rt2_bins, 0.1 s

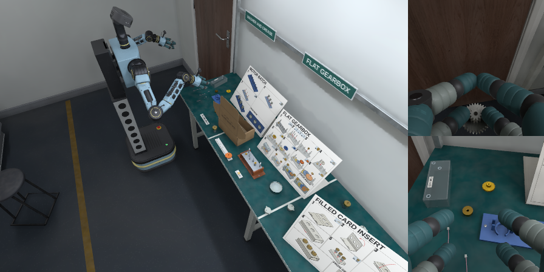R 499 -289 154, 79 14 -60, 17 -98 0, 39, tips 19 -28 131, 19 28 131, -19 28 131, -19 -28 131. L 478 328 157, 84 -15 -51, -18 -98 0, 0, tips 19 7 131, 19 -7 131, -19 -14 131, -19 13 131. Base. Camera -69 -1609 1259, 24 60 -76, 91 -42 -4

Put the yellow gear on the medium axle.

0 139 131 120 128 127 114 183 128 129 128 128 125 127 128 125 127 128 131 127 128 128 128 128 128 128 255 128 128 128 128 128 128 128 128 128 128 128 128 128 128 128
